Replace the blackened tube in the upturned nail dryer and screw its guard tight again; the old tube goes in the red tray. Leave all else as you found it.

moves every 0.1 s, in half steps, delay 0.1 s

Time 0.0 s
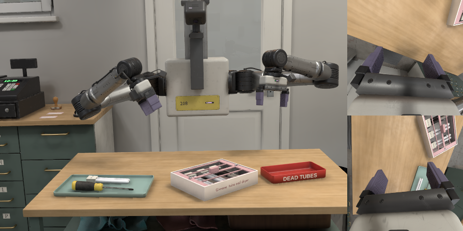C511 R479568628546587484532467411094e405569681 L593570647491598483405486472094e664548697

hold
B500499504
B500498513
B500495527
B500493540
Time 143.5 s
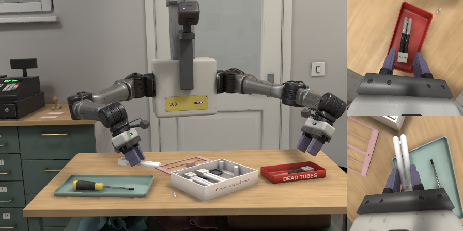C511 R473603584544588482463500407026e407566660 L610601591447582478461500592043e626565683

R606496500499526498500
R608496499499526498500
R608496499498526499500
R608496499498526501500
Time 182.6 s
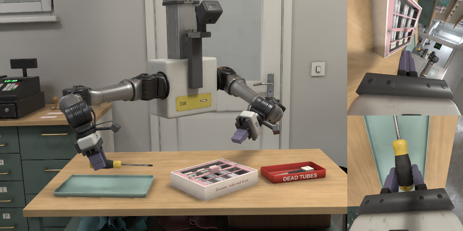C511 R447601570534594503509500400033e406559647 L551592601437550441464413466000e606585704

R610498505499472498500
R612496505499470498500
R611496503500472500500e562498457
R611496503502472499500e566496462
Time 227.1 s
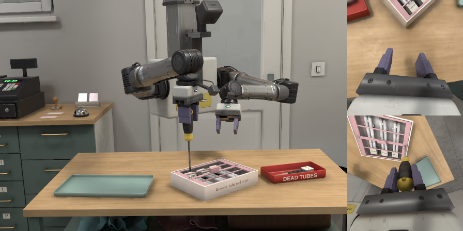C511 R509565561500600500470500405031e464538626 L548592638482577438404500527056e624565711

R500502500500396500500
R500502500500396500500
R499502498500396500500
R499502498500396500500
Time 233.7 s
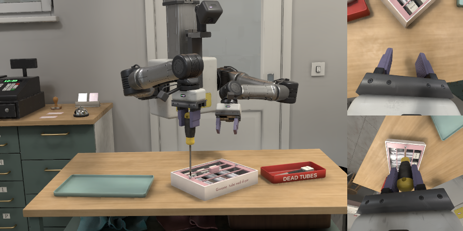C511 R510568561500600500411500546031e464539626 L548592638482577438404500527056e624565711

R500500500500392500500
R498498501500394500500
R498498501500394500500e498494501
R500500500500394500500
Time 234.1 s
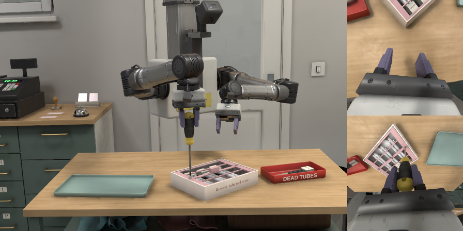C511 R510568561500600500405500468031e464539626 L548592638482577438404500527056e624565711

R500500500500394500500
R500500500500392500500
R500500500500392500500
R500500500500394500500
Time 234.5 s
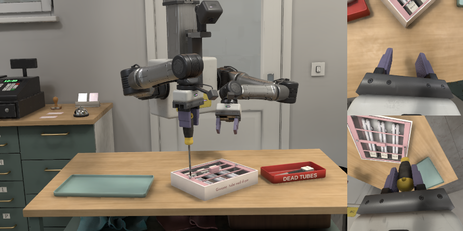C511 R510568561500600500458500409031e463539626 L548592638482577438404500527056e624565711

R500500500500394500500
R498498499500392500500
R499498498500392500500
R500500500500394500500
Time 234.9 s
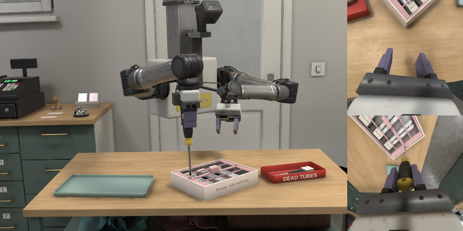C511 R509568561500600500536500407031e463540626 L548592638482577438404500527056e624565711

R500500500500394500500
R499500498500400500500
R500506500500438500500
R500512500501486502500
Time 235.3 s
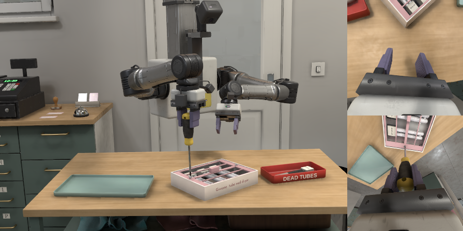C511 R509568561500600500586500449031e463540626 L548592638482577438404500527056e624565711

R500510500500540500500
R502506499500584500500
R500504500500604500500
R500504500498608501500
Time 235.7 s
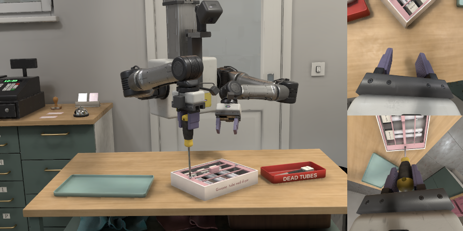C511 R509569561500600501542501409031e464540626 L548592638482577438404500527056e624565711

R501504502498608501500
R500504500498610501500e496496501
R502504499498610501500
R502504499498610501500
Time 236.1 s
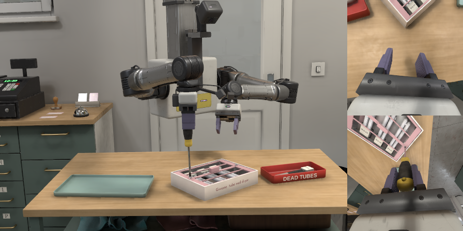C511 R509569561499600501472501404031e464540626 L548593638482577438404500527056e624565711

R502504499498608501500
R500504500498608499500
R500504500498608499500
R501504498498608499500
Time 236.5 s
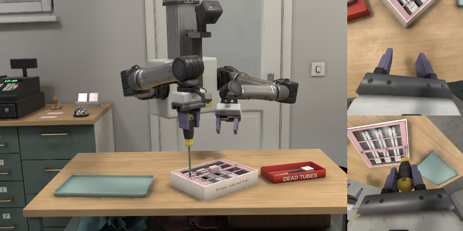C511 R509569561500600501412500453031e463540626 L548592638482577438404500527056e624565711

R501504498498610501500
R502504499498610501500
R499504498498610501500
R499504498498608501500
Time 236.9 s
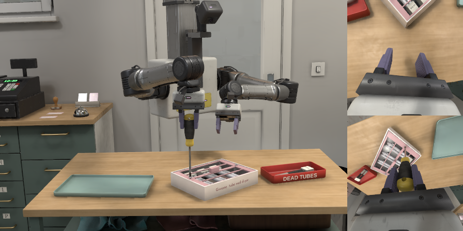C511 R510569561500600501405499531031e464540626 L548592638482577438404500527056e624565711

R499504498498608501500
R499504498498608501500
R499504498498610501500e496494501
R499504498498608501500
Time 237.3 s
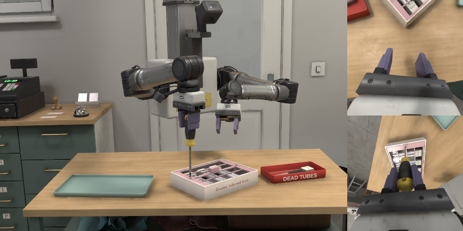C511 R510569561500600501457499590031e464539626 L548592638482577438404500527056e624565711

R499504498498608501500
R499504498498608501500
R500504500498608501500
R500504500498602501500
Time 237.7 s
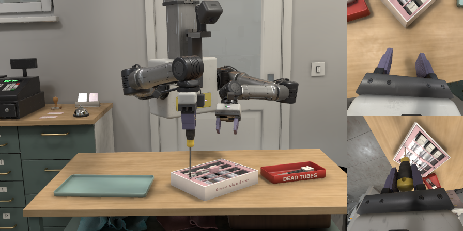C511 R510569561500600501535500594031e464539626 L548592638482577438404500527056e624565711

R499504498500564500500
hold
R500504500498504501500
hold
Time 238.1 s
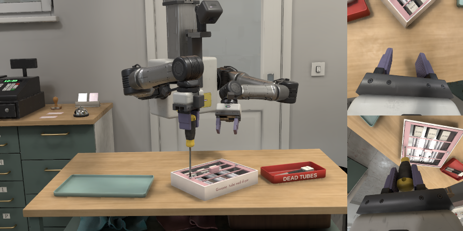C511 R510569561500600501560500580031e464539626 L548592638482577438404500527056e624565711

hold
R499496498
R499490498500492500500
R500490500500454500500
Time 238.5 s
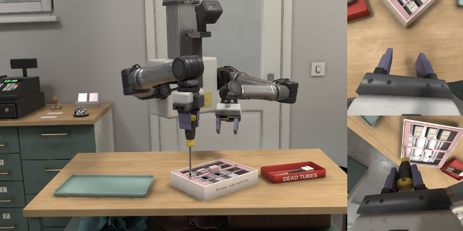C511 R510568561500600500555500584031e464539626 L548593638482577438404500527056e624565711

R500496500500414500500
R500498500500398500500
R500500500500394500500
R501500502500394500500
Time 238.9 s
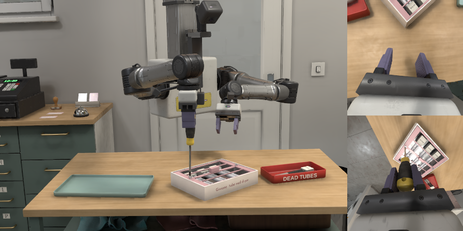C511 R510568561499600500481500598031e464539626 L548592638482577438404500527056e624565711

R501500502500394500500
R500500500500392500500
R500500500500392500500
R500498500502394499500
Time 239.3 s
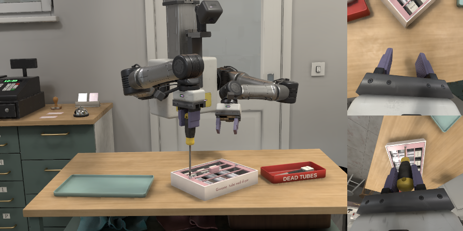C511 R510568561499600500416500554031e464539626 L548592638482577438404500527056e624565711

R500498500502394499500
R500500500500394500500
R500500500499394498500
R500500500499394498500
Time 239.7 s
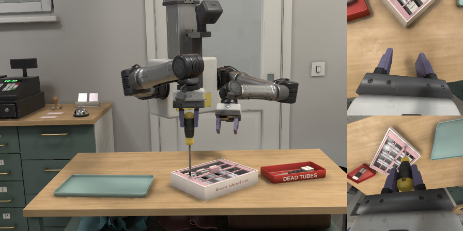C511 R510568561500600500403500478031e464539626 L548592638482577438404500527056e624565711

R500500500500392500500
R500498500500394500500
R500498500500392500500
R498500501500394500500
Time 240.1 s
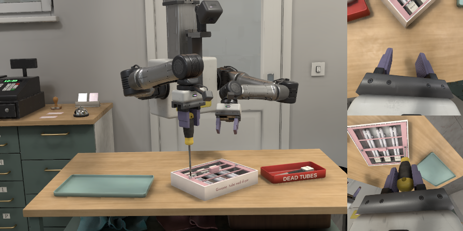C511 R510568561500600500440500420031e464540626 L548592638482577438404500527056e624565711

R498500501500394500500
R499500498500394500500
R499500498500392500500
R500498500500392500500
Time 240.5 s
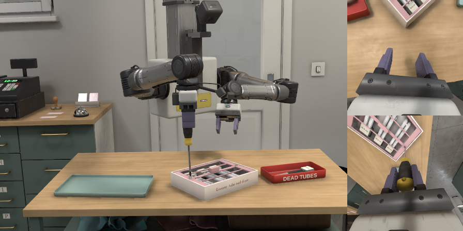C511 R509568561500600500517500401031e463540626 L548592638482577438404500527056e624565711

R500498500500394500500
R500500500500394500500
R502502499500400500500
R499506498500438500500
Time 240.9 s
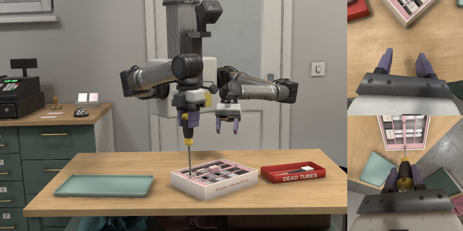C511 R509568561500600500585500447031e463540626 L548592638482577438404500527056e624565711

R500512500500484500500
R500510500500540500500
R502506499500586500500e499496502
R500504500500604500500
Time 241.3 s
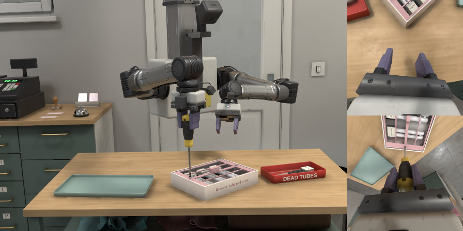C511 R509569561500600501559501419031e463540626 L548593638482577438404500527056e624565711

R501504502498608501500
R501504502498608501500
R502504499500608500500
R502504499500608500500
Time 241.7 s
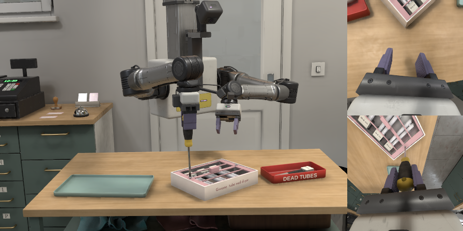C511 R509569561499600501483501402031e464540626 L548592638482577438404500527056e624565711

R502504499498608501500
R500504500498610499500
R500504500498610499500
R502504499498608499500
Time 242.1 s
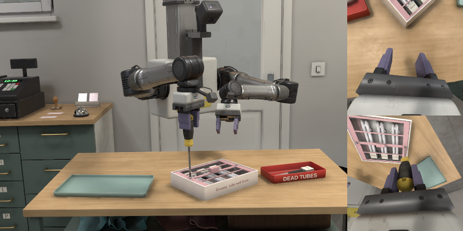C511 R509569561500600501423500437031e463540626 L548592638482577438404500527056e624565711

R502504499498608501500
R502504499498610501500
R501504498498608501500
R499504498498608499500
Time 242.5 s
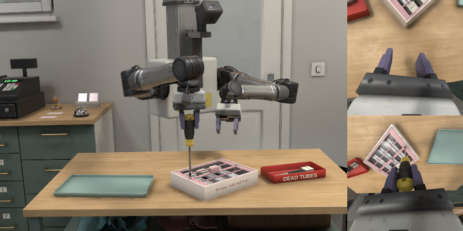C511 R510569561499600501401499512031e464540626 L548592638482577438404500527056e624565711

R499504498498608499500
R499504498498610501500e498496501
R501504498498608501500
R499504498498608501500
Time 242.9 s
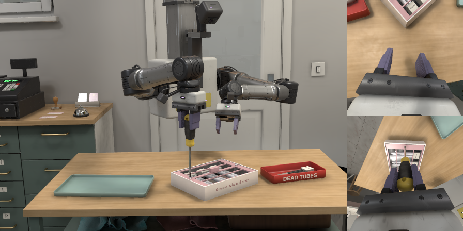C511 R510569561500600501439499580031e464540626 L548592638482577438404500527056e624565711

R499504498498608501500
R499504498498610501500
R499504498498610501500
R499504498498608501500
